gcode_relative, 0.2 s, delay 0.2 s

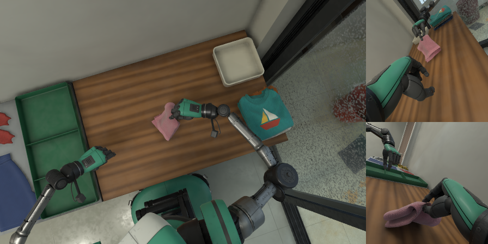R 499 -178 119, 9 66 -74, 47 63 62, 0, tips 9 35 125, 18 53 126, 6 45 63, -10 43 56, -22 42 51. L 419 130 120, 7 -24 -97, -30 92 -25, 17, tips 15 -24 124, 15 -70 125, 6 -43 74, -10 -40 66, -21 -39 60. Base. Camera 301 -155 1164, 16 -5 -99, -32 -95 0

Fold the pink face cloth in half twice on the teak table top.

T1 G91 G1 X0.7 Y-5.1 Z-3.5 A-0.3 B-0.1 C0.0 S0.0
T2 G91 G1 X0.0 Y0.0 Z0.0 A0.0 B0.0 C0.0 S17.2
